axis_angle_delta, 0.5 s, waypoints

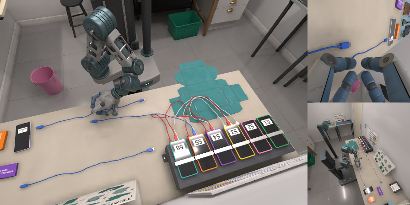R 309 -223 898, -4 -77 -64, -73 -41 54, 20, tips 0 -20 157, 20 0 158, 0 19 158, -19 0 158. Base. Camera 779 -64 1668, -47 17 -86, 29 96 2

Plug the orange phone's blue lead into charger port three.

position: 1.7 -0.4 -1.9; rotation: 0.06 0.00 -1.00 3.2; gripper: 0.3; thumb: 0.0 0.9 -0.4; index: -1.5 0.0 -0.7; middle: 0.0 -1.5 -0.7; ring: 1.5 0.0 -0.7
base: 0.0 0.0 0.0
